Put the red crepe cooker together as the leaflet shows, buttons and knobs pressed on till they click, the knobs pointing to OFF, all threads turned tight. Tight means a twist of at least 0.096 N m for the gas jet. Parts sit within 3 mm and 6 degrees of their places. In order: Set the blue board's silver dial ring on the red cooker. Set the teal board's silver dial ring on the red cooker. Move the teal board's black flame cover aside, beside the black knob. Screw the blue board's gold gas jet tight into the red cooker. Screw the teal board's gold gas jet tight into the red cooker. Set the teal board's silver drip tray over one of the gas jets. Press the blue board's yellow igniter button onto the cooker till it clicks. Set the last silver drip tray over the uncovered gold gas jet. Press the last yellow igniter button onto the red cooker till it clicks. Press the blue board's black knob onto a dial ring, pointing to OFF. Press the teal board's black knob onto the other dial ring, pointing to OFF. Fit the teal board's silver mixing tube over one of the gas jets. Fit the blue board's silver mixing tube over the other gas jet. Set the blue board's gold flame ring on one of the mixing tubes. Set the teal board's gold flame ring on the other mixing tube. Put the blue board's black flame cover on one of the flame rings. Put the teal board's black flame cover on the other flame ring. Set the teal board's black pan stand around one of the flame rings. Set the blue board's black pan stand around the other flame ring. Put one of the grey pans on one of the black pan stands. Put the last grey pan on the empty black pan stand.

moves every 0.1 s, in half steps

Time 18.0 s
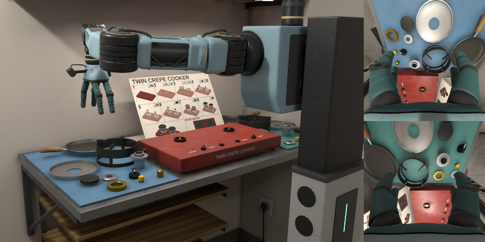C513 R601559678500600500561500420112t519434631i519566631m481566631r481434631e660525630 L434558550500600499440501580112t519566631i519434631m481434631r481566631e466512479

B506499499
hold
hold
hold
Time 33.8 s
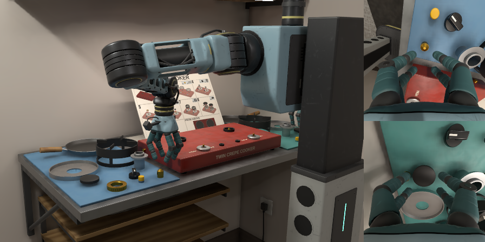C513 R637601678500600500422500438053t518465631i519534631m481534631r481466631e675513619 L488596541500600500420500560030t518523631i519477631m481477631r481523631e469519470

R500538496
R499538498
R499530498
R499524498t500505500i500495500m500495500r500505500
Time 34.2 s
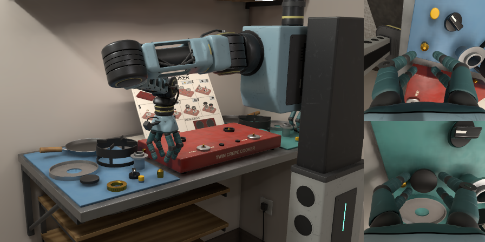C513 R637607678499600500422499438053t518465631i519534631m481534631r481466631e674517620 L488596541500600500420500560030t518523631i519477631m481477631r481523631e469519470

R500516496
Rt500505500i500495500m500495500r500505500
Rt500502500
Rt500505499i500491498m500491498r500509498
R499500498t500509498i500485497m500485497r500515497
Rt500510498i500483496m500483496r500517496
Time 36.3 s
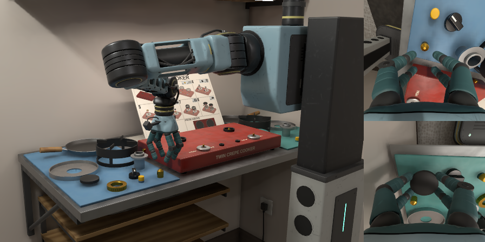C513 R652603664499600500422500438041t519472630i519528631m481528631r481471631e679498611 L488596541500600500420500560030t518523631i519477631m481477631r481523631e469519470

R515540483499500498500
R505526491
R500514496
R499508498t500504500i500493499m500493499r500508499
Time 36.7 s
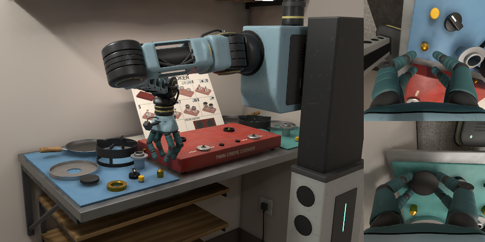C513 R654608662500600500422500438041t519472630i519528631m481528631r481471631e679500612 L488596541500600500420500560030t518523631i519477631m481477631r481523631e469519470

Rt500499500i500499500m500499500r500499500
Rt500498500i500502500m500502500r500498500
Rt500496500i500504500m500504500r500496500
Ri500504500m500505500r500497500
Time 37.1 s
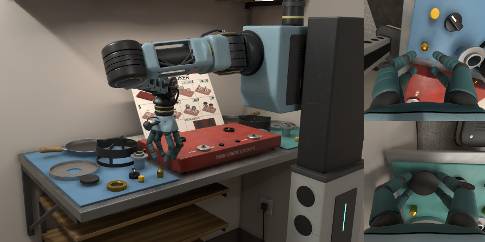C513 R654608662500600500422500438047t519468631i519531631m481531631r481468631e679501613 L488596541500600500420500560030t518523631i519477631m481477631r481523631e469519470

Rt500497500
Ri500503500r500498500
hold
R498494496m500501500
R498478496500496500500t500499500
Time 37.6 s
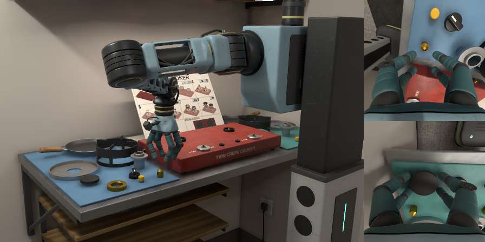C513 R654608662500600500422500438052t519466631i519534631m481534631r481466631e679501613 L488596541500600500420500560030t518523631i519477631m481477631r481523631e469519470

R497460497500488500500t500506500i500494500m500494500r500506500
R492454497500470500500t500501500i500498500m500498500r500502500
R487456495500452500500t500505500i500492499m500492499r500508499
R482464494500434500500t500504500i500495500m500495500r500505500
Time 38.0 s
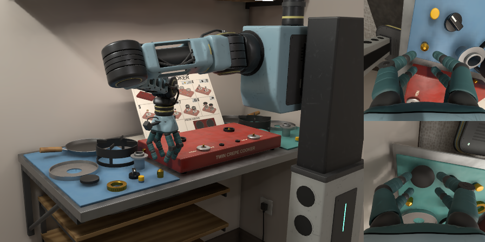C513 R652601662500600500434500425044t519470631i519529631m481529631r481470631e679497611 L488596541500600500420500560030t518523631i519477631m481477631r481523631e469519470

R478468494500422500500i500495500m500495500r500505500
R475474493500416500500t500504500i500496500m500496500r500504500
R473478492500414500500t500504500i500496500m500496500r500504500
R471480493500412500500t500501500
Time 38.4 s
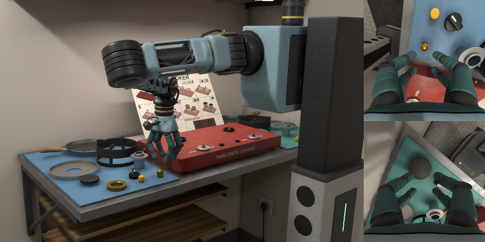C513 R648597661500600500476500403034t519475631i519525631m481524631r481475631e679495609 L488596541500600500420500560030t518523631i519477631m481477631r481523631e469519470

R469482493500412500500t500506499i500491498m500491498r500509498
R467484494500412500500t500502500i500498500m500498500r500502500
R467486494500412500500t500506499i500492498m500492498r500508498
R465486495500412500500t500499501i500503501m500503501r500497501e503514503
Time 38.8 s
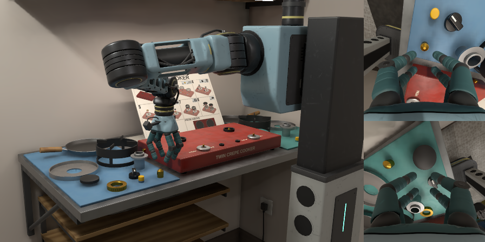C513 R643595661500600500526500403024t519479630i519519630m481519630r481481630e679495610 L488596541500600500420500560030t518523631i519477631m481477631r481523631e469519470

R465488495500412500500
R466490497500412500500
R466490497500412500500
R465490499501412502500
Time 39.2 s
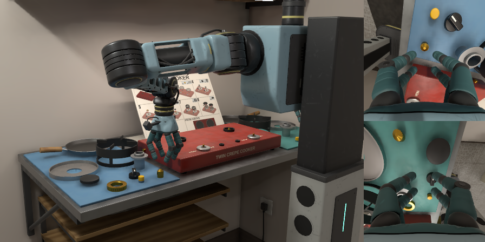C513 R637593660501600500569500428030t519477631i519523631m481522631r481477631e679498611 L488596541500600500420500560030t518523631i519477631m481477631r481523631e469518470

R466490501501412502500
R467492505500412500500
R466492507500412500500
R470494512500412500500
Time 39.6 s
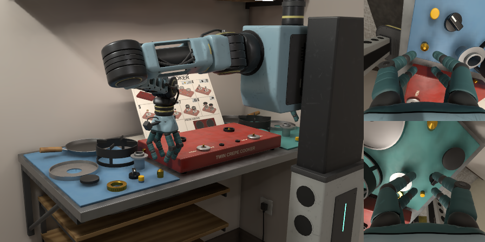C513 R632592661500600500595500470030t519477631i519523631m481523631r481477631e679500613 L488596541500600500420500560030t518523631i519477631m481477631r481523631e469519470

R473496518500412500500
R482498525500412500500
R490500528500412500500
R499502529501412502500
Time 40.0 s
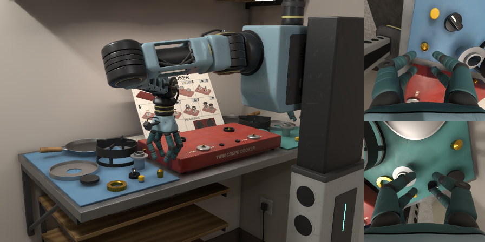C513 R629592666500600500598500520030t519477631i519523631m481523631r481477631e678505615 L488596541500600500420500560030t518523631i519477631m481477631r481523631e469518470

R506504530501412502500
R511504528500410500500
R514506529502410499500
R516506528502410499500
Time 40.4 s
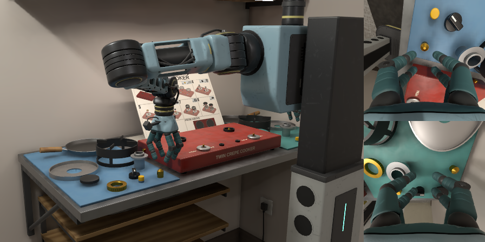C513 R631593671500600500576500565030t519477631i519523631m481523631r481477631e677508617 L488596541500600500420500560030t518523631i519477631m481477631r481523631e469518470

R520506526502412499500
R521506524500412500500
R523508523500412500500
R523508523500412500500
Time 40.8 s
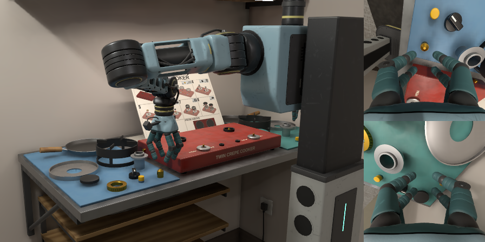C513 R634594676500600500535500594030t519477631i519523631m481523631r481477631e676511618 L488596541500600500420500560030t518523631i519477631m481477631r481523631e469518470

R523508523500412500500
R524508522500416500500
R527508523500422500500
R530508525502436499500
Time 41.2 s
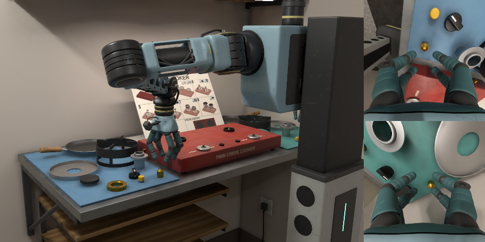C513 R638596680500600499489501599030t519477631i519523631m481523631r481477631e675513619 L488596541500600500420500560030t518523631i519477631m481477631r481523631e469518470

R530510526502454499500
R523506519502472499500
hold
hold
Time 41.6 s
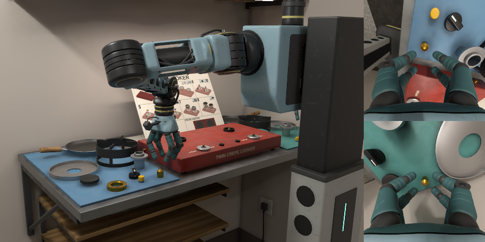C513 R642597683500600500473500596030t519477631i519523631m481523631r481477631e675514620 L488596541500600500420500560030t518523631i519477631m481477631r481523631e469518470

hold
R499498498
hold
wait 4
R499516498 L498520496
